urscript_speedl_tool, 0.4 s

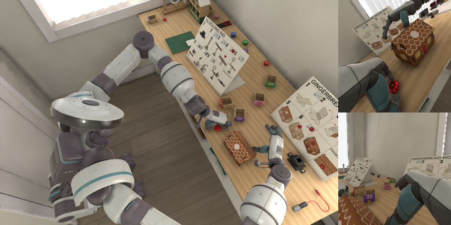R 383 1071 480, -21 73 65, 59 -43 68, 114, tips 21 -9 153, 30 125 155, 6 125 154. L 180 1153 589, 5 100 -1, -100 5 -1, 31, tips 24 -23 135, 24 -94 138, 8 -55 93. Base. Camera 1915, -7 85 52, 100 9 0

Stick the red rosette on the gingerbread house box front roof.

speedl(in_tool([0.000, 0.000, 0.000, 0.00, 0.00, 0.00]), a=5) # right
rq_move(9) # right
set_thumb([0.000, 0.000, 0.000]) # right
set_index([0.000, 0.000, 0.000]) # right
set_middle([0.000, 0.000, 0.000]) # right
speedl(in_tool([-0.001, -0.001, -0.014, 0.00, 0.00, 0.00]), a=5) # left
rq_move(204) # left
set_thumb([0.001, -0.014, -0.008]) # left
set_index([0.003, 0.010, -0.006]) # left
set_middle([0.000, 0.000, 0.000]) # left
set_base([0.000, 0.000, 0.000])
